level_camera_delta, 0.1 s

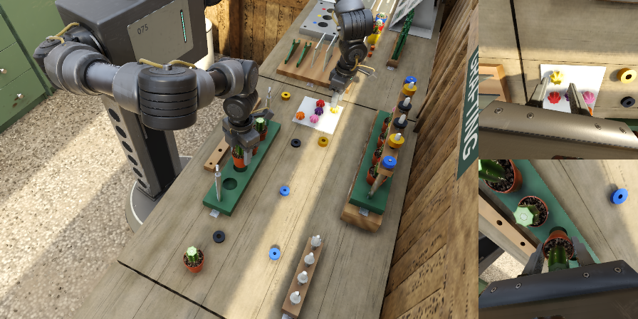R 2 762 631, 0 100 0, 63 0 -78, 51. L 344 786 899, 0 100 0, -59 0 -81, 39. Camera 847, 0 78 63, 100 0 0

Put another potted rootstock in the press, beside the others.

R500508501500500500497 L500500500
